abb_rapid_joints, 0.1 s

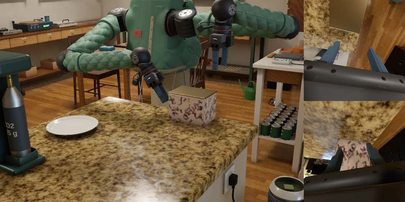R joints 72 -3 -80 91 -107 64 -22, 627 440 65, -1 58 -82, -93 -31 -21, 58. L joints 66 90 -52 108 96 -102 -72, 588 666 231, 0 -4 -100, -100 2 0, 70. Torso joints 693. Camera 1833 1196 533, -78 -54 -32, -56 83 -3
T_ROB_R: MoveAbsJ [72.5,-2.6,-80.5,90.5,-107.4,64.4,-22.3], vmax, fine, tool0;
T_ROB_R: g_MoveTo 58.0;
T_ROB_L: MoveAbsJ [66.3,90.1,-52.5,108.0,96.0,-102.2,-72.5], vmax, fine, tool0;
T_ROB_L: g_MoveTo 70.0;
Set_torso [692.8];

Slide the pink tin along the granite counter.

T_ROB_R: MoveAbsJ [68.1,-2.4,-78.5,90.9,-111.3,59.4,-11.2], vmax, fine, tool0;
